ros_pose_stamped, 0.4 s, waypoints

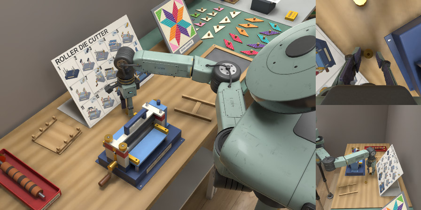R 753 -169 31, 0 -1 -100, -84 54 0, 41. Base. Camera 58 607 1022, 42 -60 -68, -81 -58 1
pose: {position: {x: 0.7525, y: -0.1692, z: 0.0314}, orientation: {x: 0.480, y: -0.877, z: 0.003, w: 0.002}}
gripper: {position: 0.0412}
base: {forward: 0.0000, left: 0.0000, turn_left: 0.000}

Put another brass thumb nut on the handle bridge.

pose: {position: {x: 0.7525, y: -0.1687, z: 0.0223}, orientation: {x: 0.480, y: -0.877, z: 0.002, w: 0.002}}
base: {forward: -0.0001, left: -0.0001, turn_left: 0.000}
